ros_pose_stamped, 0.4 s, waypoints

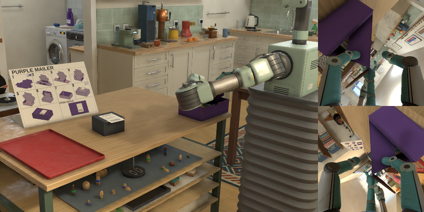R 494 -133 1051, 52 76 -38, -83 36 -42, 59, tips 0 -39 147, 33 19 147, -31 18 146. L 500 82 1052, 49 -78 -39, 85 32 42, 59, tips 0 38 147, 33 -19 146, -31 -18 146. Base. Camera -669 1713 1587, 63 -71 -30, -74 -67 3
right_pose: {position: {x: 0.4937, y: -0.1332, z: 1.0514}, orientation: {x: -0.547, y: 0.627, z: 0.137, w: 0.538}}
right_gripper: {position: 0.0591}
right_thumb: {thumb_x: 0.0000, thumb_y: -0.0387, thumb_z: 0.1467}
right_index: {index_x: 0.0328, index_y: 0.0193, index_z: 0.1466}
right_middle: {middle_x: -0.0311, middle_y: 0.0179, middle_z: 0.1464}
left_pose: {position: {x: 0.5004, y: 0.0824, z: 1.0519}, orientation: {x: 0.562, y: 0.614, z: -0.147, w: 0.534}}
left_gripper: {position: 0.0586}
left_thumb: {thumb_x: 0.0000, thumb_y: 0.0383, thumb_z: 0.1467}
left_index: {index_x: 0.0326, index_y: -0.0191, index_z: 0.1462}
left_middle: {middle_x: -0.0310, middle_y: -0.0179, middle_z: 0.1462}
base: {forward: 0.0000, left: 0.0000, turn_left: 0.000}

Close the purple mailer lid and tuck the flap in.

right_pose: {position: {x: 0.4949, y: -0.1491, z: 1.0886}, orientation: {x: -0.522, y: 0.731, z: 0.165, w: 0.406}}
right_gripper: {position: 0.1267}
right_thumb: {thumb_x: 0.0000, thumb_y: -0.0729, thumb_z: 0.1464}
right_index: {index_x: 0.0640, index_y: 0.0369, index_z: 0.1460}
right_middle: {middle_x: -0.0629, middle_y: 0.0361, middle_z: 0.1463}
left_pose: {position: {x: 0.5006, y: 0.0822, z: 1.0518}, orientation: {x: 0.562, y: 0.614, z: -0.146, w: 0.534}}
left_gripper: {position: 0.0591}
left_thumb: {thumb_x: 0.0000, thumb_y: 0.0385, thumb_z: 0.1468}
left_index: {index_x: 0.0320, index_y: -0.0194, index_z: 0.1463}
left_middle: {middle_x: -0.0318, middle_y: -0.0190, middle_z: 0.1464}
base: {forward: 0.0000, left: -0.0008, turn_left: 0.000}
